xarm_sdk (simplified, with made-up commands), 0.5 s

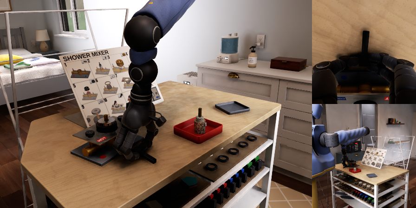R 670 116 9, 17 -2 -99, 15 99 0, 18, tips 0 -22 157, 15 19 159, -15 18 159. Camera 233 694 420, 50 -80 -33, -85 -52 -4
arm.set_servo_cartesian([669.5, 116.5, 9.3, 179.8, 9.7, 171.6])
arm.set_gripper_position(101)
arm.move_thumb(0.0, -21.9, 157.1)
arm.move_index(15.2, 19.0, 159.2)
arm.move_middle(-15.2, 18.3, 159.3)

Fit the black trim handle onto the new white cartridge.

arm.set_servo_cartesian([672.9, 116.4, 34.8, 180.1, 9.0, 171.6])
arm.set_gripper_position(18)
arm.move_thumb(0.0, -12.0, 152.3)
arm.move_index(15.2, 10.8, 155.6)
arm.move_middle(-15.2, 9.2, 155.5)
